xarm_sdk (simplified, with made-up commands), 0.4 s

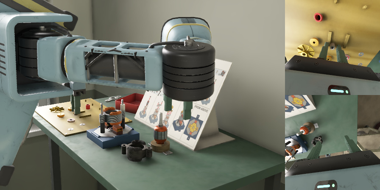R 414 -319 162, 0 0 -100, -12 -99 0, 75. L 411 239 21, 0 0 -100, -18 -98 0, 27. Base. Camera -297 -1055 500, 60 75 -28, 78 -63 0
right.set_servo_cartesian([414.4, -319.4, 162.3, -180.0, 0.0, -6.6])
right.set_gripper_position(577)
left.set_servo_cartesian([411.2, 239.1, 21.3, 180.0, 0.1, -10.4])
left.set_gripper_position(205)
base.move(0.0, 0.0, 0.0)

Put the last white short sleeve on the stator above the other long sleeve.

left.set_gripper_position(73)
base.move(-0.1, -0.1, 0.0)
